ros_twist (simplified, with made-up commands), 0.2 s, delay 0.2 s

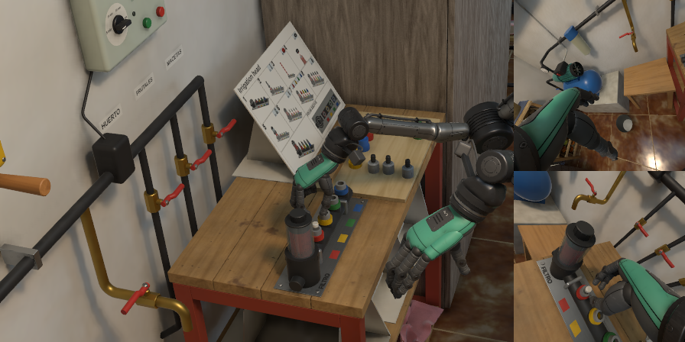R 603 -180 868, -1 5 -100, 99 16 0, 20, tips 15 29 125, 24 64 126, 7 63 125, -10 42 58, -22 42 52. L 428 305 1075, -1 0 -100, -99 -17 0, 96, tips 15 12 123, 21 -106 124, 4 -106 125, -13 -107 122, -28 -104 102. Base. Camera 594 1346 1970, 7 -84 -54, -99 -1 -11

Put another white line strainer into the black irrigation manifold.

right_twist: {linear: {x: -0.056, y: -0.261, z: 0.000}, angular: {x: -0.04, y: -0.03, z: -0.46}}
right_gripper: {position: 0.023}
right_thumb: {thumb_x: 0.000, thumb_y: 0.000, thumb_z: 0.000}
right_index: {index_x: 0.000, index_y: 0.000, index_z: 0.000}
right_middle: {middle_x: 0.000, middle_y: 0.000, middle_z: 0.000}
right_ring: {ring_x: 0.000, ring_y: 0.000, ring_z: 0.007}
right_little: {little_x: 0.003, little_y: -0.008, little_z: 0.020}
left_twist: {linear: {x: 0.000, y: 0.000, z: 0.000}, angular: {x: 0.00, y: 0.00, z: 0.00}}
left_gripper: {position: 0.096}
left_thumb: {thumb_x: 0.000, thumb_y: 0.000, thumb_z: 0.000}
left_index: {index_x: 0.000, index_y: 0.000, index_z: 0.000}
left_middle: {middle_x: 0.000, middle_y: 0.000, middle_z: 0.000}
left_ring: {ring_x: 0.000, ring_y: 0.000, ring_z: 0.000}
left_little: {little_x: 0.000, little_y: 0.000, little_z: 0.000}
cmd_vel: {linear: {x: 0.000, y: 0.000}, angular: {z: 0.00}}
